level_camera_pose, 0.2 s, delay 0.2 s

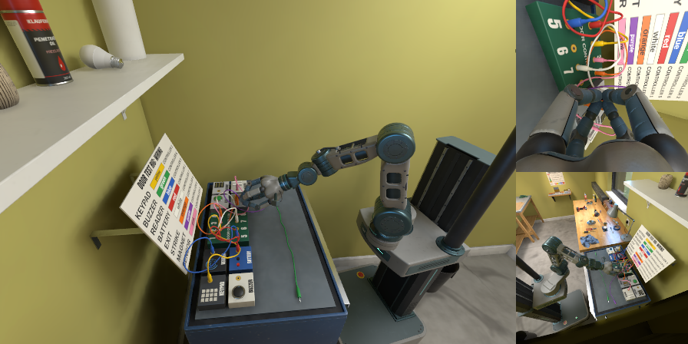R -58 597 705, -87 49 5, -30 -61 73, 6, tips 0 -12 157, 13 0 157, 0 12 157, -13 0 157. Base. Camera 1676, -1 55 83, 100 1 0
R485649426413549505470439573006t500500500i500500500m500500500r500500500 B500500500

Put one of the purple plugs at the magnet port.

R480629432415552501464440571000t500527481i461500468m500460467r540500467
